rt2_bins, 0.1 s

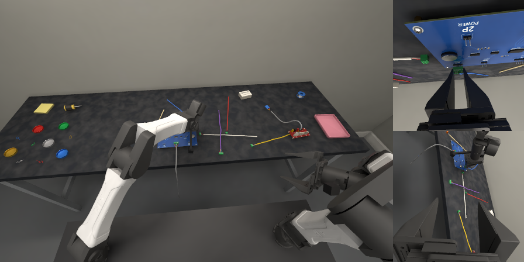R 235 -316 1015, 62 62 -48, 73 -23 65, 75. L 568 -22 829, 72 1 -69, -1 100 0, 17. Head -5 52. Camera 29 -6 1499, 61 -5 -79, -9 -100 0

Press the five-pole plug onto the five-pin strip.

0 128 128 128 128 128 128 0 128 128 129 129 128 127 230 128 128
